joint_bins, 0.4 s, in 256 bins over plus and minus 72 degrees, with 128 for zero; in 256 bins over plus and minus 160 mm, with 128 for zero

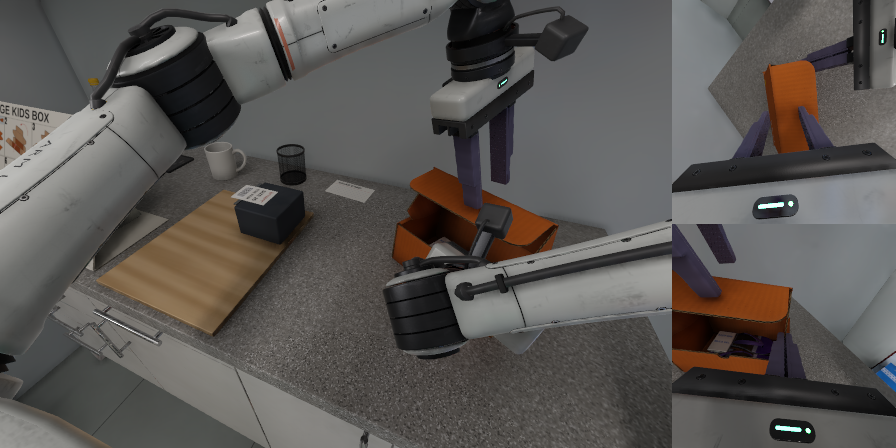R joints 116 -2 -121 110 61 -101 141, 517 -84 126, 79 -45 -43, -50 -87 -1, 2. L joints 107 12 -83 62 103 -86 -67, 578 -8 225, 17 -30 -94, -84 45 -30, 54. Torso joints 372. Base. Head 25 38. Camera 148 37 444, 71 33 -62, 42 -91 0

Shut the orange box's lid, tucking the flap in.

128 128 128 128 128 128 128 43 128 129 128 129 129 129 128 107 128 128 128 128 128 128
